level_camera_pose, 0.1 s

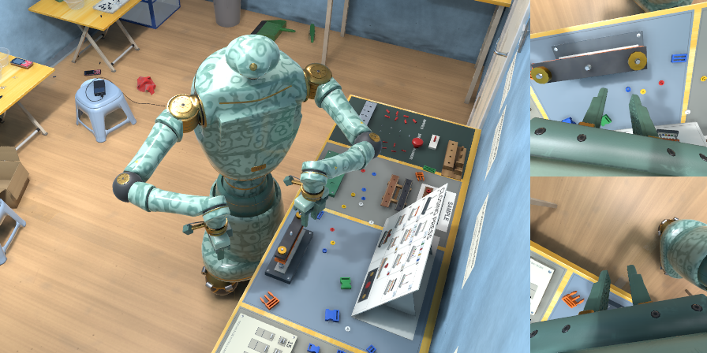R -136 1361 952, 0 100 0, -38 0 92, 27. L 151 1314 1047, 0 100 -1, 72 1 70, 34. Base. Camera 1479, 1 73 68, 100 -1 0
R466840488500600500462500592027 L538828512500600499572501570034 B500500500

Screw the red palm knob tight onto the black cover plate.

L545829520500600500559500581034
